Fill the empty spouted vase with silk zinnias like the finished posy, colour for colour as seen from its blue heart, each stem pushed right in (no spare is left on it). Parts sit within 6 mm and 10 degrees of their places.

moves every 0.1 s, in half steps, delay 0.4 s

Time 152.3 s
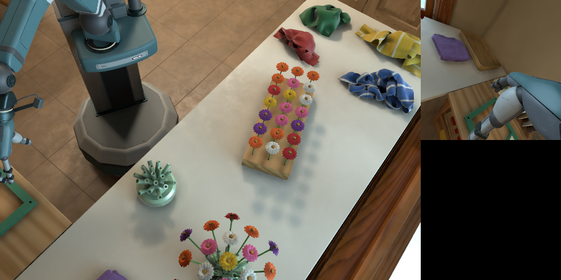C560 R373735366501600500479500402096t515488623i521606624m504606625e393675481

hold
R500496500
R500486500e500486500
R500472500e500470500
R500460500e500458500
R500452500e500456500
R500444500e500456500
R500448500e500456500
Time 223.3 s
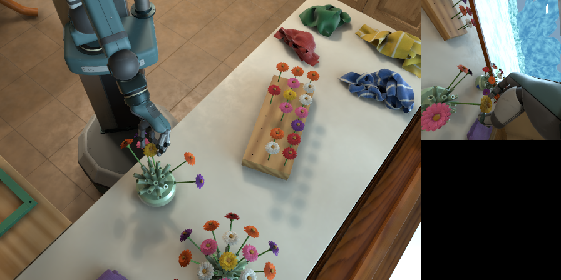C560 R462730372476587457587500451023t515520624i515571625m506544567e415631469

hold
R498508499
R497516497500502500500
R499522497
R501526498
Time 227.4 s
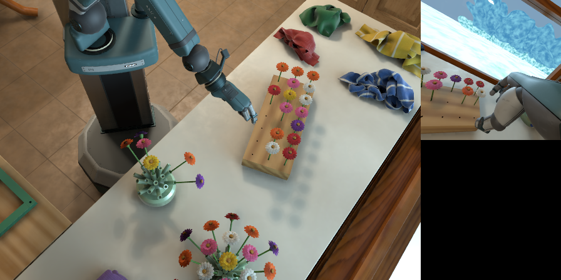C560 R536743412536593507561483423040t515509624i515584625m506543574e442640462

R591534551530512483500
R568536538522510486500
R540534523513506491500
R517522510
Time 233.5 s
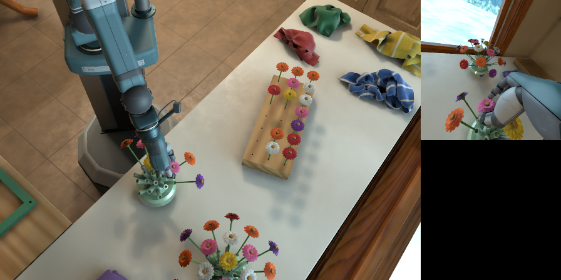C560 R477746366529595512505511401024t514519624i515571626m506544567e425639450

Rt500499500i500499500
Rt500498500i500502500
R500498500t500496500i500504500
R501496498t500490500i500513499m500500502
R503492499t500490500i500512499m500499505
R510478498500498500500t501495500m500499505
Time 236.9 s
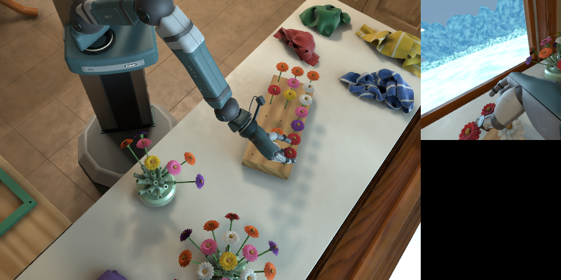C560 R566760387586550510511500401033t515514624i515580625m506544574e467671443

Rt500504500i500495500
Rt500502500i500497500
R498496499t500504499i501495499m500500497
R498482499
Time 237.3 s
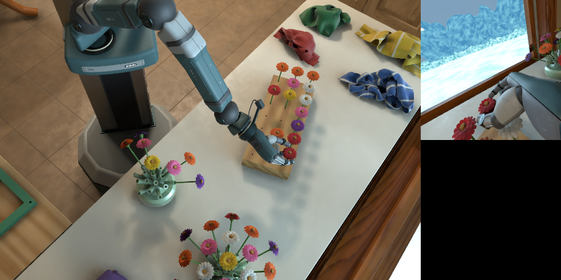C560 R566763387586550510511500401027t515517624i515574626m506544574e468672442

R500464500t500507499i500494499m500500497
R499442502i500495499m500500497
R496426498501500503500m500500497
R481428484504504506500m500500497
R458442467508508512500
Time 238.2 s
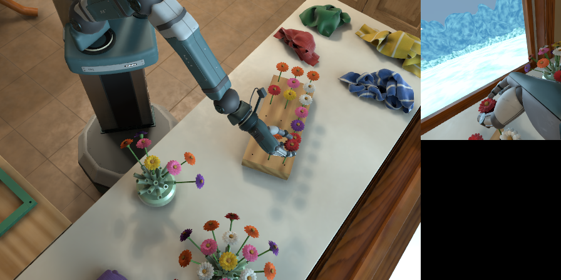C560 R561745383584553509508503400025t515518624i515572625m506544568e460660445

R393478442531520532500
R390484442533520533500
R389488440534520531500
R390492438533522529500
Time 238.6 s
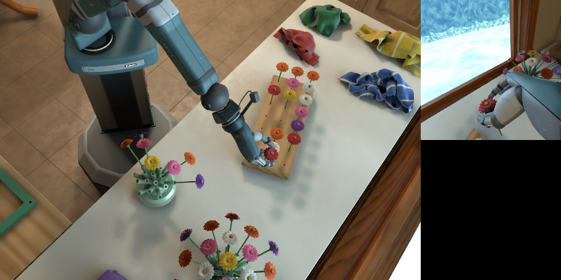C560 R541739371572569511494521402024t515519624i515572625m506544567e449651445

R392502434532522526500
R393512431529522522500
R397526428527522517500
R402536426525522514500
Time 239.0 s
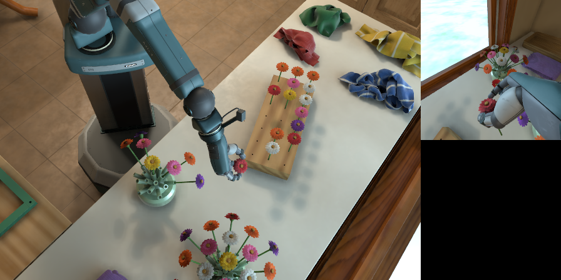C560 R518737360558579519473540413024t515519624i515572625m506544567e442650440

R409546425521522512500
R414552425516522508500
R417556426513520506500
R424556432511518505500
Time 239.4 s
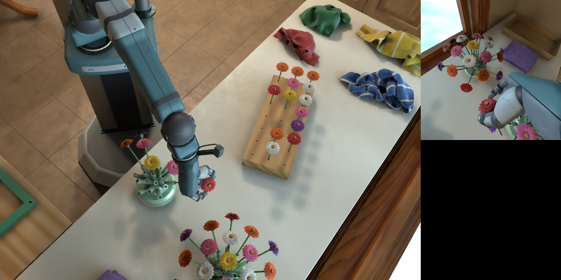C560 R496741346551582527454552428024t515519624i515572625m506544567e439658429

R441546446509514504500
R462532463505510503500
R480516482502506501500
hold
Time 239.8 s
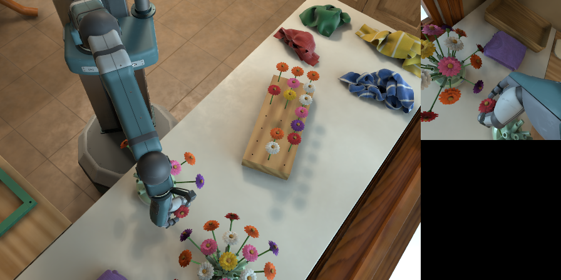C560 R479753330551582528441556442024t515519624i515572625m506544567e435673415

hold
hold
hold
R500504504
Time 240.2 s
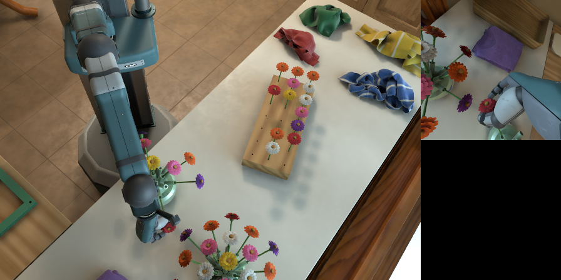C560 R474757326551581528438557447024t515519624i515572625m506544567e433679411

R499510513
R496514518
R493514521500498500500
R490516526
R490520531
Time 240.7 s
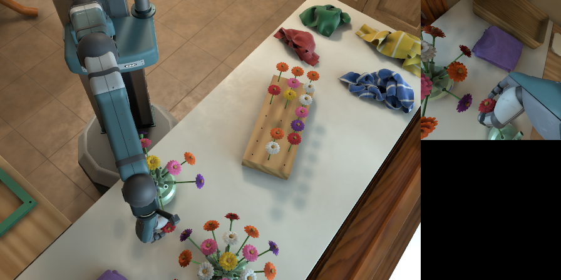C560 R474758327551581528438557446024t515519624i515572625m506544567e433678412

R490518531
R492516527
R495508515
R497502505
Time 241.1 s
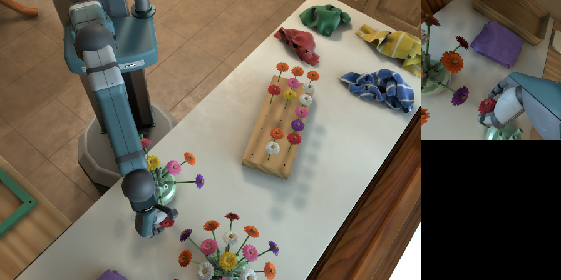C560 R472762332551581528439557446024t515519624i515572625m506544567e432673414

hold
hold
Rt501503500m500500499
R499502502t500501500i500499500
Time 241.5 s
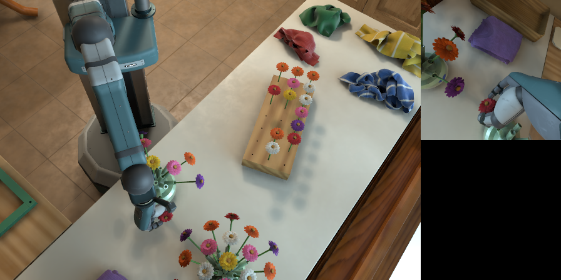C560 R471764336551581528439557446024t515519624i515572625m506544567e432670416

R500500500t500499500i500501500m500500501
Rt500497500i500504500m500500501
R502498496t500495500i500505500
R503496493t500490500i500511500m500500503
R507488479t500493500i500509500m500500505
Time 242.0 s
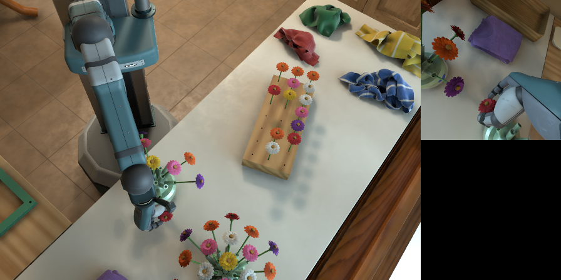C560 R471764336551581528439557446025t515518624i515573625m506544567e432670416

R512478470m500500505
R528474478496496498500
R547470498490490498500m500500502
R570468530483482494500
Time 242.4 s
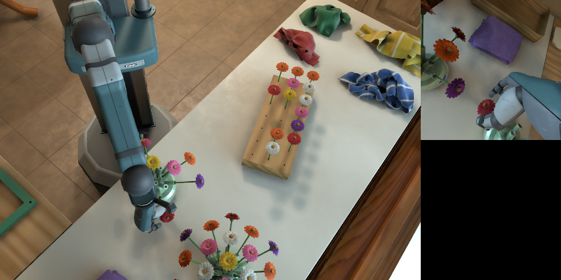C560 R472763334551581528439557446038t515510624i515583625m506544570e432671415

R585468555477478492500
R591474571477474492500
R592480573478474490500
R594486574478474490500
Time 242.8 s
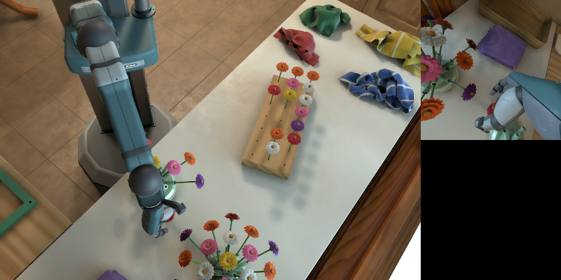C560 R481757333551582527444555438040t515509624i515584625m506544574e435670417

R595488575478474490500
R596490573479474488500
R596492573479474488500
R596494573479474488500
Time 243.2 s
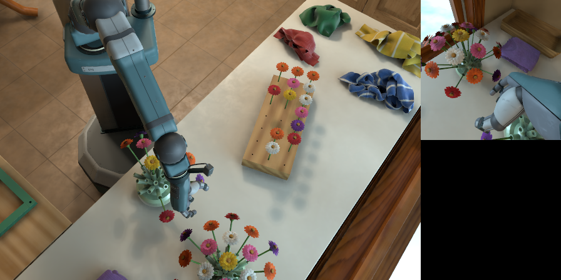C560 R500752348552582523461546420040t515509624i515584625m506544574e440659429

R598496574480474486500
R598498574480474486500
R598498574481474484500
R598498574481476484500
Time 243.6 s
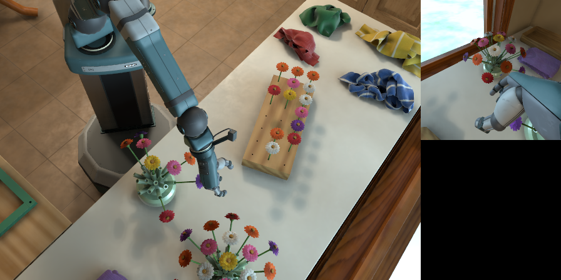C560 R520751363554581520482535408040t515509624i515584625m506544574e445654438

R596500573481476484500
R596500573482476483500
R596504573482476483500
R595506570482478483500
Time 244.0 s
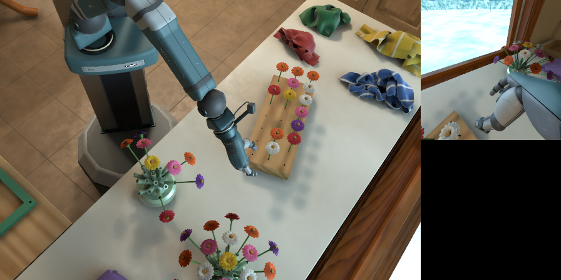C560 R541750378559578519502522403040t515509624i515584625m506544574e452654444

R589512565483480484500
R563520549489486486500
R539526531495492491500
R516518514
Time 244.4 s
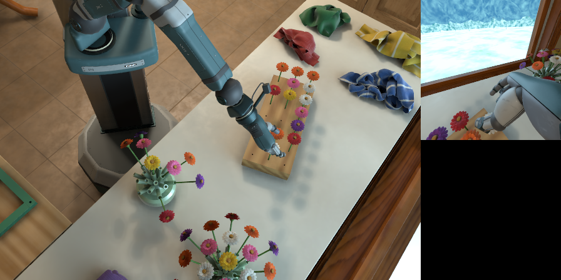C560 R561751392564574520521507403040t515509624i515584625m506544574e460658448

hold
R500498500498500499500
R500500500
R500500500500500500500
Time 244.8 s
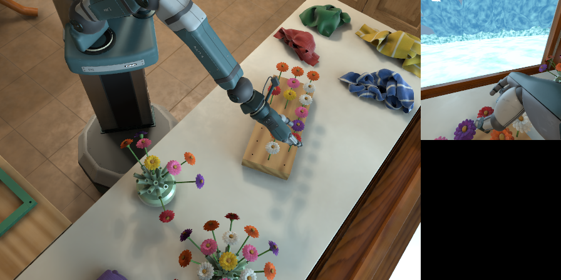C560 R571755400568571520528501404040t515509624i515584625m506544574e466663450

R500502500t500505500i500494500
R502516501
R502532501t500505500i500494500
R502536501t500504500i500495500
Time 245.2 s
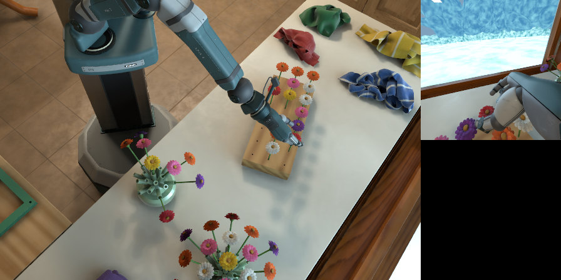C560 R571755400568571520529500404040t515509624i515584625m506544574e466664450

R499530502t500503500i500495500
R499518502t500503500i500496500
Rt500504500i500496500
Rt500504500i500496500
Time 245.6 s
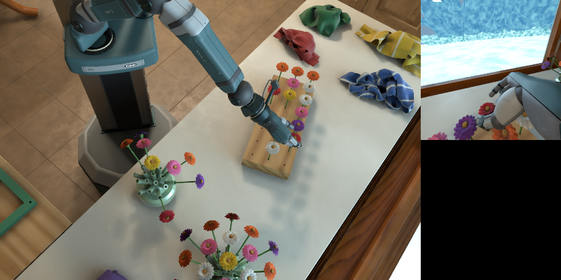C560 R571760400568571520529500404031t515515624i515577625m506544574e468667449

Rt500501500i500498500
Rt500504499i501496499m500500498
R498496499m500500497
R498482499t500506499i500495499m500500497
R500462500t500505500i500495500m500500497
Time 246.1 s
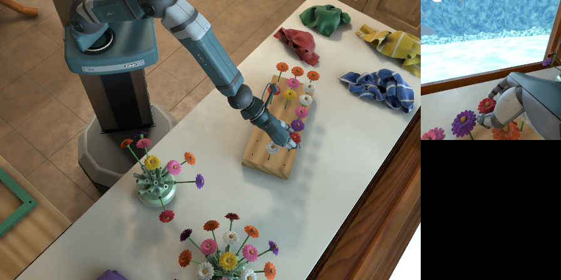C560 R571763400568571521529500404026t515517624i515574625m506544574e469668448

R500442500m500500497
R496426498501502498500m500500497
R479418488506510492500t501506499i501494499m500500497
R457418478514518484500
R430424470521528479500
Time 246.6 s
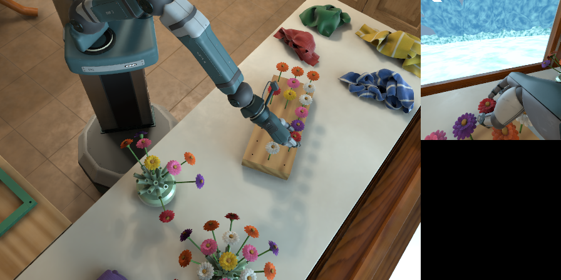C560 R571757400568571520529500404025t515518624i515573625m506544570e466664450

R409430464527536475500
R394438467531538475500
R385450473532540478500
R379464479533538480500
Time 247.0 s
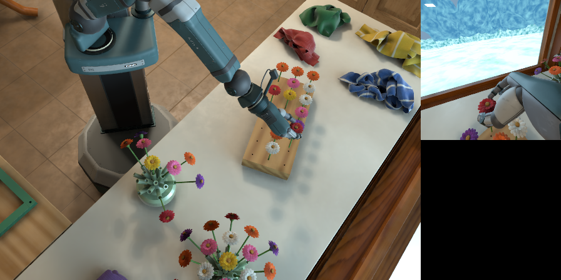C560 R565740397575564518520505402024t515519624i515572625m506544567e457653452

R376474482534538485500
R372482485534538489500
R371488489534538489500
R370494491531540490500
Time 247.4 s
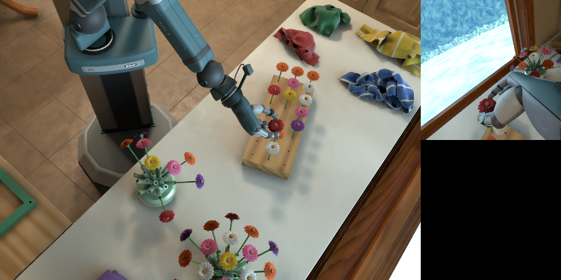C560 R543727390588546507495526403023t516519624i515571625m506544567e441641457

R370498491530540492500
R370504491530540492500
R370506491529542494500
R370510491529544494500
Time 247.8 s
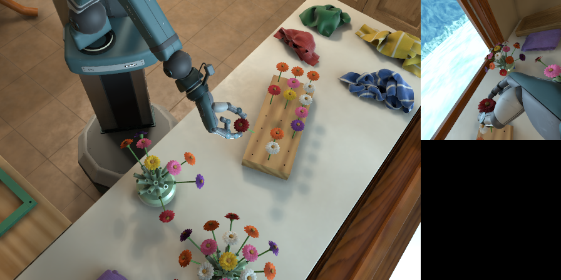C560 R517723387593537492473549417023t516520624i515571625m506544567e426634465

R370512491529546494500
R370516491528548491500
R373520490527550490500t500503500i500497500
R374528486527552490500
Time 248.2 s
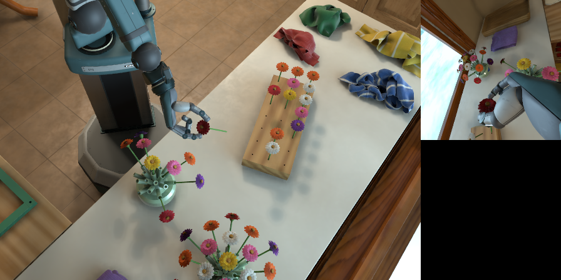C560 R490724385589535472455566440023t516520624i515571625m506544567e415630474

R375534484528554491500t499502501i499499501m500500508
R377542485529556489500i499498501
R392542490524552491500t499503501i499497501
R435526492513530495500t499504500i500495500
